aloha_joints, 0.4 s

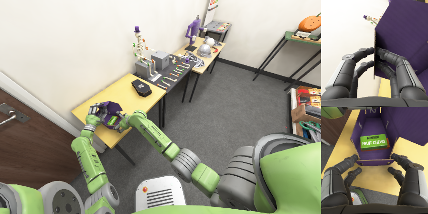R joints -36 -13 66 46 36 -67 83, 518 203 851, 38 59 -71, 84 -54 0, 75, tips 18 -45 147, 18 46 147, -18 42 147, -18 -42 147. L joints 30 -19 38 75 109 -54 -55, 615 302 958, 96 -27 11, -1 -38 -92, 0, tips 19 7 144, 18 -7 144, -18 -6 144, -18 7 145. Torso joints 669. Base. Camera 106 -11 1509, 61 -10 -78, -16 -99 0
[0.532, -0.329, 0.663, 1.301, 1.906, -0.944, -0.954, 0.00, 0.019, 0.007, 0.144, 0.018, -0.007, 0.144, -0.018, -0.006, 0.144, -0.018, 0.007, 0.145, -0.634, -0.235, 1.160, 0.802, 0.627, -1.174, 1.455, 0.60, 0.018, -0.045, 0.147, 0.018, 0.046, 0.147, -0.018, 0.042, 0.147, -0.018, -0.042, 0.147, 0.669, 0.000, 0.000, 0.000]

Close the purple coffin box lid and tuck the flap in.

[0.591, -0.337, 0.802, 1.280, 1.688, -1.161, -0.618, 0.00, 0.019, 0.005, 0.144, 0.018, 0.000, 0.142, -0.018, 0.000, 0.142, -0.018, 0.001, 0.142, -0.633, -0.239, 1.162, 0.806, 0.627, -1.174, 1.455, 0.48, 0.018, -0.044, 0.147, 0.018, 0.042, 0.147, -0.018, 0.042, 0.147, -0.018, -0.042, 0.147, 0.668, 0.000, 0.000, 0.000]
